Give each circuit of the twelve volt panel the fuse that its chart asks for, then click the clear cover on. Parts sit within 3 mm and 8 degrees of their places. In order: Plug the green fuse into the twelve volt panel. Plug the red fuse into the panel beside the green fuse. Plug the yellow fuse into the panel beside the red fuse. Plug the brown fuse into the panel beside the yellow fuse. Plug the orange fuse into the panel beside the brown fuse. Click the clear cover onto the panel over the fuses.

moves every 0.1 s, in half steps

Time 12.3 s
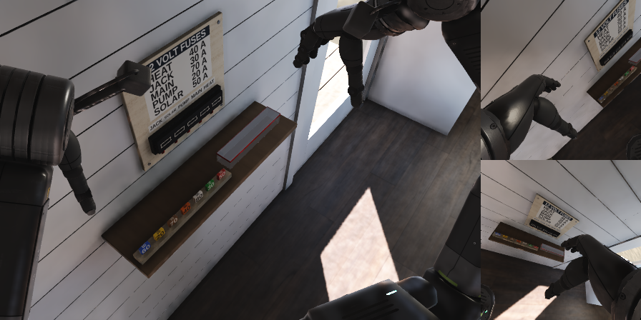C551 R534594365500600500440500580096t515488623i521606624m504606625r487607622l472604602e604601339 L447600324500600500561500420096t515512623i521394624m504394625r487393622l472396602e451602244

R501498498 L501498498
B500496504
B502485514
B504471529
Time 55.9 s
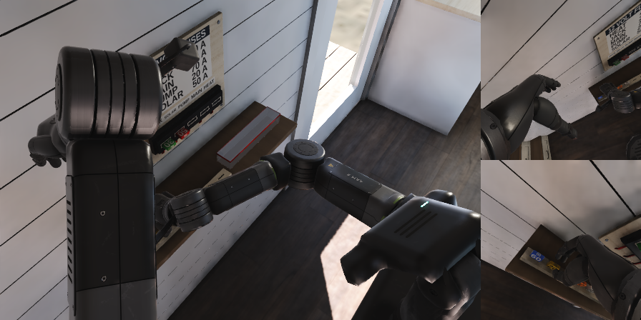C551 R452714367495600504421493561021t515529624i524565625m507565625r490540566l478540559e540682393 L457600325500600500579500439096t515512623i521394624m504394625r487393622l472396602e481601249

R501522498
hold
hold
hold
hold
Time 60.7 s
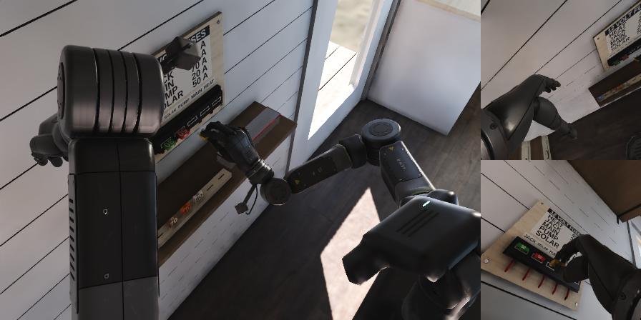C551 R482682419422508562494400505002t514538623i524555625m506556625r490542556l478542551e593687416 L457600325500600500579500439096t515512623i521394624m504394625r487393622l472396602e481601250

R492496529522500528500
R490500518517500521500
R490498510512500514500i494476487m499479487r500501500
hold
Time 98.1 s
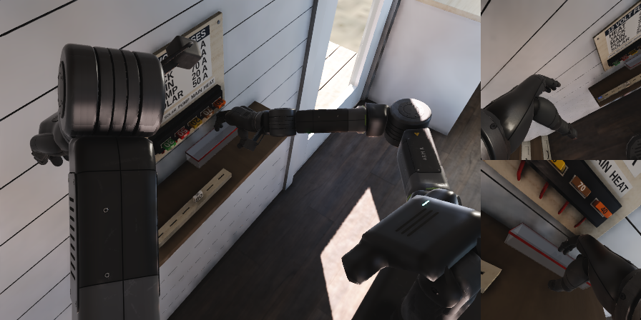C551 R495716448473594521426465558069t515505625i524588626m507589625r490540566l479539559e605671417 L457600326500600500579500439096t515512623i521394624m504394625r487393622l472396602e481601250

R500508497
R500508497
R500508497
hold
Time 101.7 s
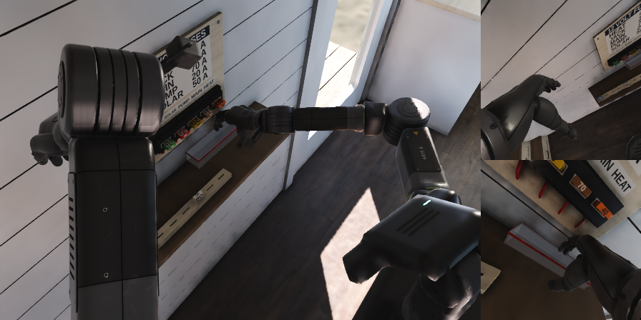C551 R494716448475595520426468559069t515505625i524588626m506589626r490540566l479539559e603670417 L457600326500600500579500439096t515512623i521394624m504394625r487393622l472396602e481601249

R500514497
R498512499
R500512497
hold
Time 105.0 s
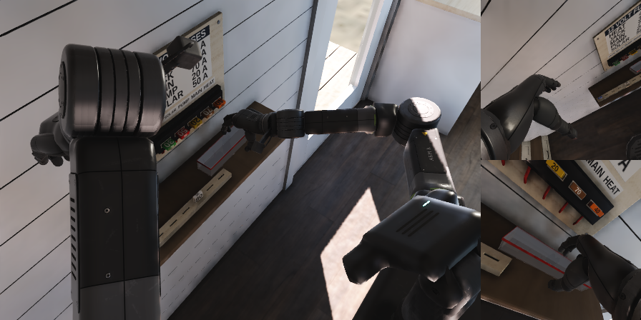C551 R499714443476595519425470559067t515505625i524588625m506586625r490540566l479539559e608669417 L457600326500600500579500439096t515512623i521394624m504394625r487393622l472396602e481601250

R477508516498500496500
R487512508496500495500
R493514503493500493500
R497514500491500489500
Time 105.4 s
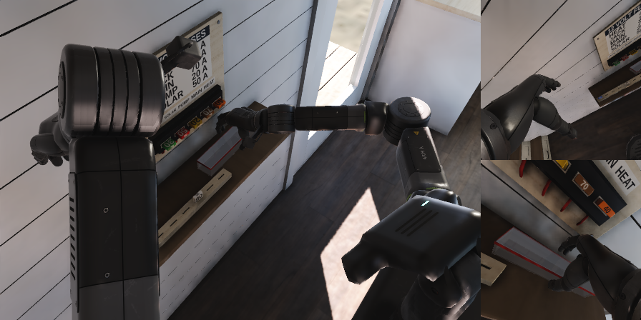C551 R496716446480597516424475560068t515505625i524588625m506588625r490540566l479539559e603670417 L457600326500600500579500439096t515512623i521394624m504394625r487393622l472396602e481601250

R500512500487500484500e474486502
R501506498487500481500e470482501
R501502496485500480500
R501500496487500484500t500502499i500495500m500495500
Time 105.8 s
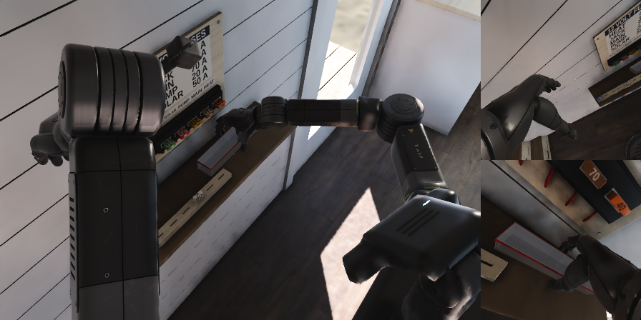C551 R496719446492599507422490562068t515505625i524588625m506588625r490540566l479539559e598667418 L457600326500600500579500439096t515512623i521394624m504394625r487393622l472396602e481601249

R501498496491498489500
R501494496495496494500t500503499i500495500m500495500
Rt500505500i500495500m500495500
Rt500506500i500495500m500495500
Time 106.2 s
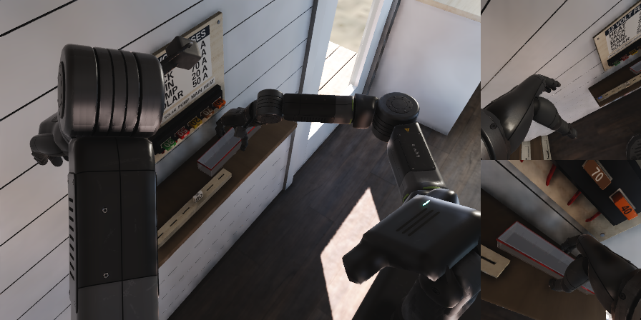C551 R497719445498600501420497560060t515508624i523583625m506583625r490540566l479539559e595666418 L457600326500600500579500439096t515512623i521394624m504394625r487393622l472396602e481601249

R501498498t500506500i500495500m500495500
Rt500505500i500495500m500495500
Rt500504500i500495500m500495500
Rt500504500i500495500m500495500
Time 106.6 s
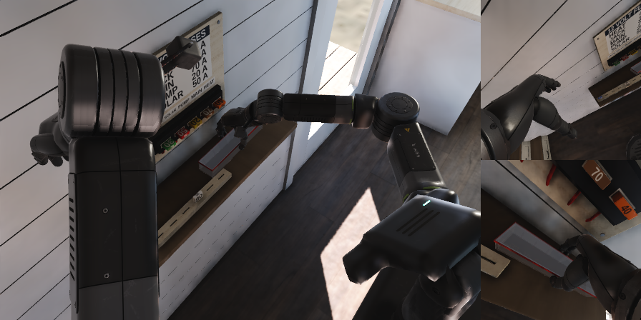C551 R497719445497600502420497560049t515513624i524577625m506577625r490540566l479539559e595666418 L457600326500600500579500439096t515512623i521394624m504394625r487393622l472396602e481601249

Rt500507500i500498500m500498500
Rt501519497i499493499m500493498r500500498l500500498
Rt502531493i499488497m500488496r500500497
Rt503532492i499485497m499486495l500500497
Rt503532492i499483497m499483495r500500497
Rr500500497l501501498
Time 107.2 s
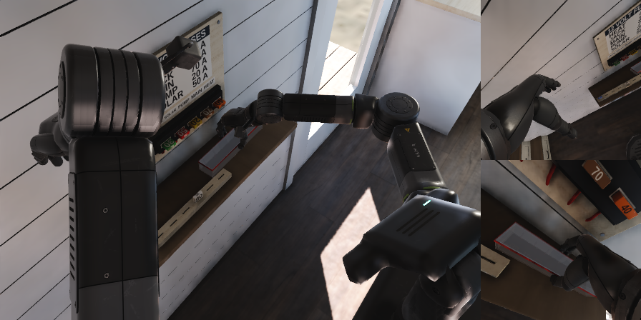C551 R497719445497600502420497561045t515516624i524576625m506577625r490540563l479539557e596666418 L457600326500600500579500439096t515512623i521394624m504394625r487393622l472396602e481601249

R502486497l501501498
R505468493m500484495r500500497l501501498
R509454487505500506500
R512450476516502516500t503533491r500500497l500500498
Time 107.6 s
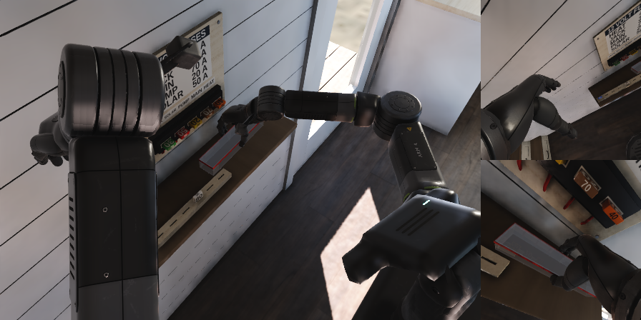C551 R497714445496600502420496560045t515516624i524576626m507576625r491540560l479541554e597665418 L457600326500600499579500439096t515512623i521394624m504394625r487393622l472396602e481601249

R515452469522502525500
R511448464524500532500r499501498l500500498
R507450459526500533500
R502452455526500533500
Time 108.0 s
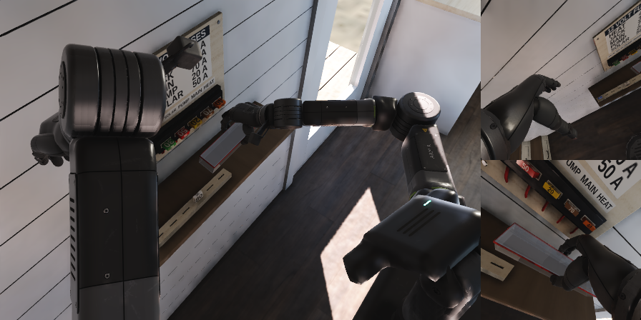C551 R499705439477596518424471559045t515516624i524576626m507576625r490540557l479541552e608666417 L458600325500600500579500439096t515512623i521394624m504394625r487393622l472396602e481601249

R499452453526500533500r500501499l500501499
R496450451526500533500e522506496
R494452449527500531500
R490452451526500533500r500502499
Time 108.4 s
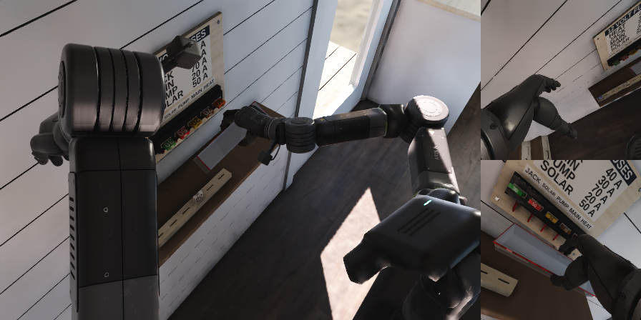C551 R498697432460586532432448552045t515516624i524576626m507576625r490541557l478542551e612668416 L457600326500600499579500439096t515512623i521394624m504394625r487393622l472396602e481601249

R486458454526500533500
R483460454526502533500
R481462457527502531500
R479464461526500533500
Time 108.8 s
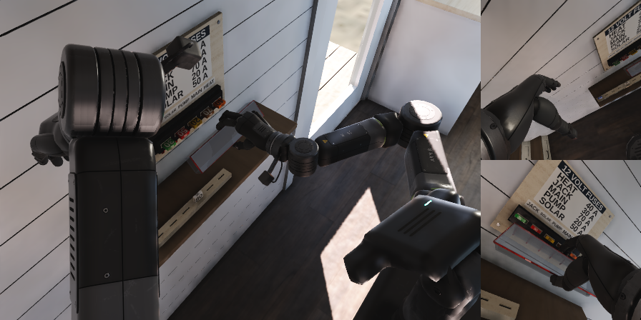C551 R494688424443568546446427542045t515516624i524576626m507576625r490543556l478542551e610672417 L457600326500600500579500439096t515512623i521394624m504394625r487393622l472396602e481601249

R477468467526500533500e466524503
R476472471526500533500e462524502
R474476477528500534500e460528501
R473482486528500534500
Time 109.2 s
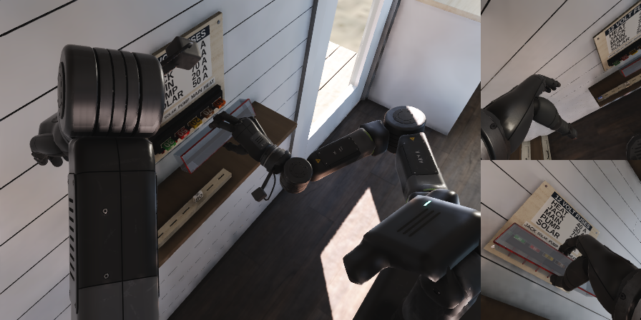C551 R489681418429541557467409526045t515516624i524576626m507576625r490543556l478542551e603677417 L457600325500600500579500439096t515512623i521394624m504394625r487393622l472396602e481601249

R473488493525502530500
R476492500523502526500
R481494503518500523500
R487496505515500518500
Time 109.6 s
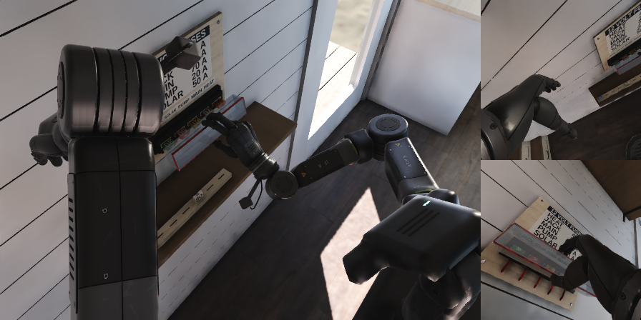C551 R483679418424518563485402511045t515516624i524576626m507576625r490543556l478542551e596683416 L457600326500600500579500439096t515512623i521394624m504394625r487393622l472396602e481601249

R493496503509500511500
hold
hold
hold
hold
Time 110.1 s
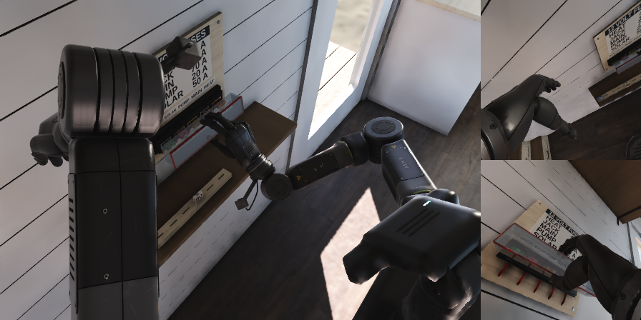C551 R482679418423512563490401507045t515516624i524576626m507576625r490543556l478542551e594685416 L457600325500600500579500439096t515512623i521394624m504394625r487393622l472396602e481601249

hold
R494496505500498503500
R488494514499496504500t504533491i498484496
R480496518e489494502
R480496515
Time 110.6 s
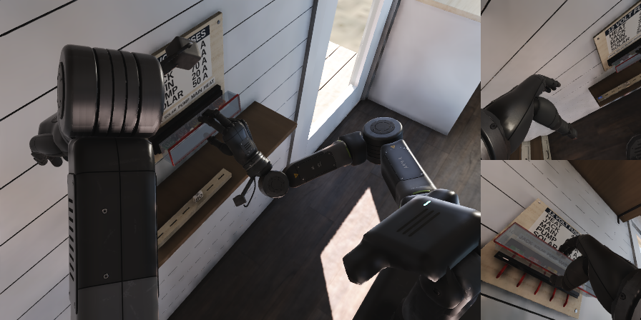C551 R480678421422511562492401507045t516516624i524576625m507576625r490543556l478542551e593685416 L457600326500600500579500439096t515512623i521394624m504394625r487393622l472396602e481601249

R482496512
R486496510
R491500509
R497504505
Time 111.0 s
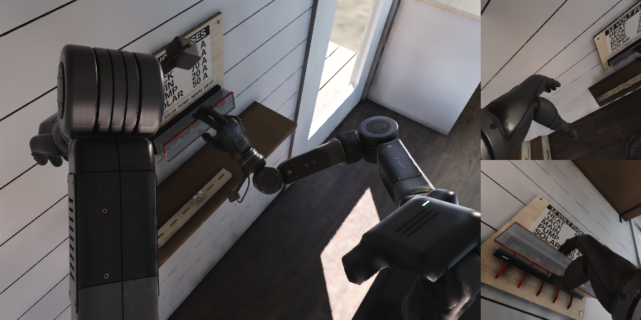C551 R477679424422511562492401507045t516516624i524576625m507576625r490543556l478542551e591685416 L457600325500600500579500439096t515512623i521394624m504394625r487393622l472396602e481601249

R502510504502500501500
R504512505502500504500
R501512506506498509500
R499508504511498512500
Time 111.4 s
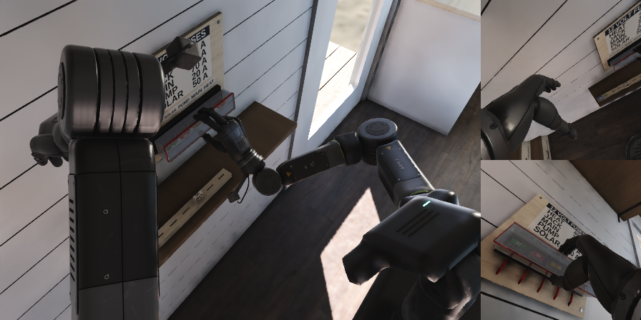C551 R477681425421507561495400505045t516516624i524576625m507576625r490543556l478542551e590686416 L457600325500600500579500439096t515512623i521394624m504394625r487393622l472396602e481601249

R498506503511498512500
R495504504509498511500
R492500504506498509500
R493498503
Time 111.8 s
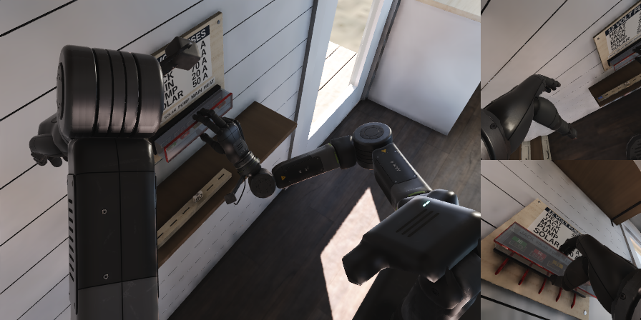C551 R476681426420497560503400499045t516516624i524576625m507576625r490543556l478542551e588689415 L457600325500600500579500439096t515512623i521394624m504394625r487393622l472396602e481601250

R496496502
R497496500
hold
hold
R493496503t504538488i498481496m499482495
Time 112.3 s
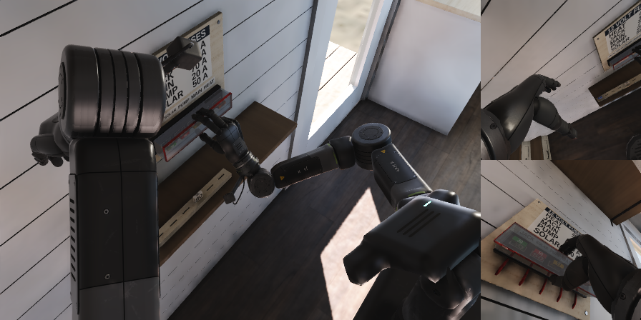C551 R476681426420497560503400499045t515516624i524576625m507576625r490543556l478542551e587689415 L458600325500600500579500439096t515512623i521394624m504394625r487393622l472396602e481601250

R491496506t505547482i498476494m499477493
R485496511t505548481i498475493m499477492
R480496515e481494499
Rt505548481m499476491
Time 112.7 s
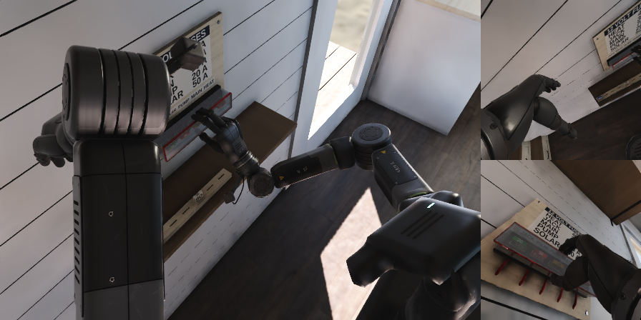C551 R475681426420497560503400499044t515516624i524575625m507576625r490543556l478542551e587689414 L458600325500600500579500439096t515512623i521394624m504394625r487393622l472396602e481601250

hold
hold
hold
R482498512
R487498508t502526494i498487498m499488497
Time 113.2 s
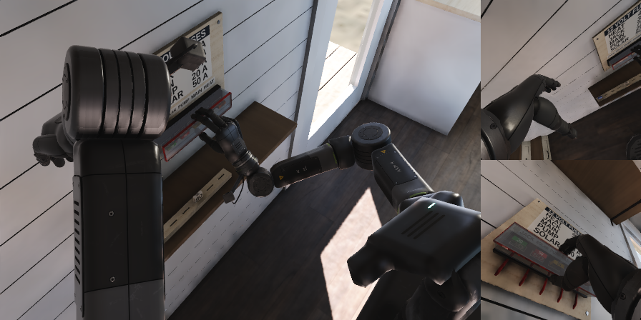C551 R475681426420497560503400499044t515516624i524575625m507575625r490543556l478542551e586689415 L458600325500600500579500439096t515512623i521394624m504394625r487393622l472396602e481601250

R497498500t500501500i500500501m500499500
R502496497t500499500i500501500m500501500
R501496496t500499500i500502500m500501500
R501498496t500499500m500502500
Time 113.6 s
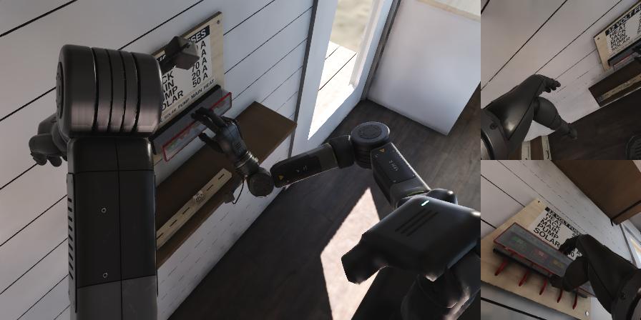C551 R475681426420497560503400499049t515513624i524578625m507577625r490543556l478542551e587688415 L457600326500600499579500439096t515512623i521394624m504394625r487393622l472396602e481601250

R503498495t500498500i500502500m500502500
R505496493t500492500i500509500m500509500r500499504l500499501
R505496493t500490500i500513500m500513500l501498505
R512496489t500493500i500510500m499509500r500498507l500499504
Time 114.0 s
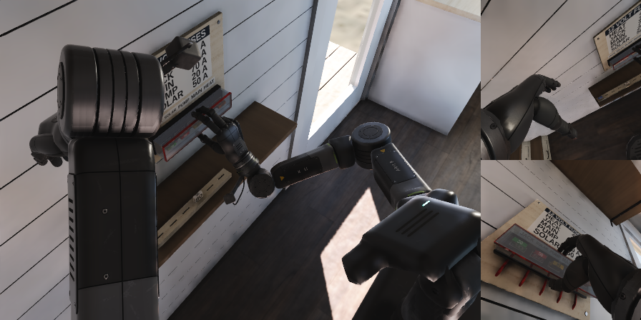C551 R476681425420497560503400499067t515505624i524588626m507588625r490542559l479540554e587689415 L457600325500600500579500439096t515512623i521394624m504394625r487393622l472396602e481601249

R528498478i500503500m499503500l500499503
R548498463r499500503l500500502
R563498449t500501500r500500502e544496504
R569496443500500500500t500501500r500500502l500500502e547494503
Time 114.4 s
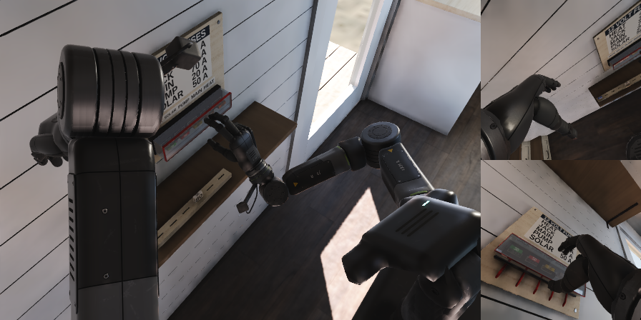C551 R484681419420497560503400499070t515504624i524589626m506589625r490541563l478540556e594689415 L457600325500600500579500439096t515512623i521394624m504394625r487393622l472396602e481601249

R566496444e543496501
R557498454r500500502l500500502e538502498
R544498465r500499501e528500498
R528498478
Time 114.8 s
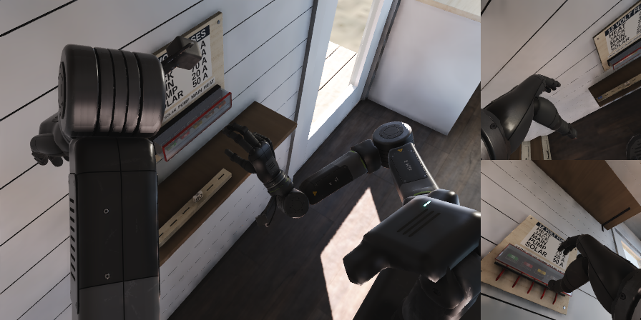C551 R496681410420497561503400499069t515505624i524589626m506589625r490540566l478540559e602688415 L457600325500600500579500439096t515512623i521394624m504394625r487393622l472396602e481601250

R514498488l501500501
hold
R500498497
Rl500499501
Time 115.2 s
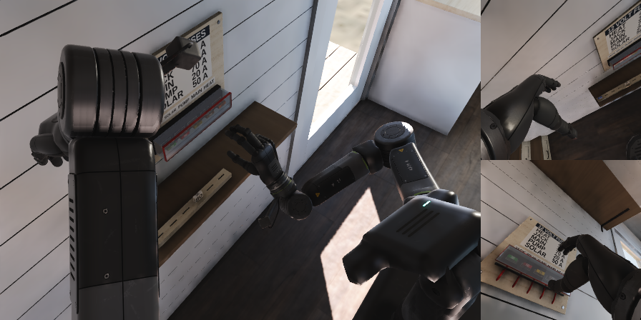C551 R497681409420497560503400499069t515505624i524589626m506589625r490540566l479540559e603688415 L457600325500600500579500439096t515512623i521394624m504394625r487393622l472396602e481601250

hold
hold
hold
hold
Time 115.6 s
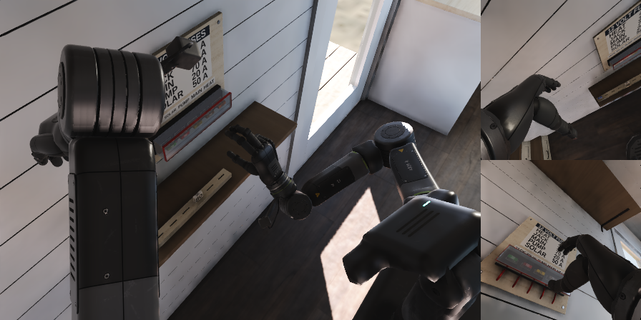C551 R497681409420497560503400499069t515505624i524589626m506589625r490540566l479539560e603688415 L457600325500600500579500439096t515512623i521394624m504394625r487393622l472396602e481601250

done
